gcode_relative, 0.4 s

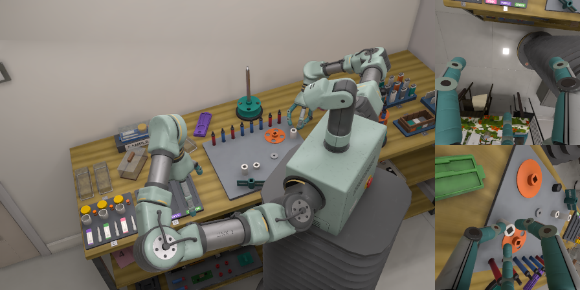R 350 -447 81, -5 53 -85, 61 69 39, 34, tips 0 -12 147, 20 11 147, -36 21 147. L 338 301 464, 0 0 -100, 0 -100 0, 142, tips 0 82 147, 71 -41 147, -71 -41 147. Base. Camera -240 797 1429, 45 -52 -73, -81 -58 -8

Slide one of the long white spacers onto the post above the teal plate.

T1 G91 G1 X1.0 Y13.2 Z-21.1 A0.0 B0.0 C0.0 S34.2
T2 G91 G1 X0.4 Y-0.1 Z0.2
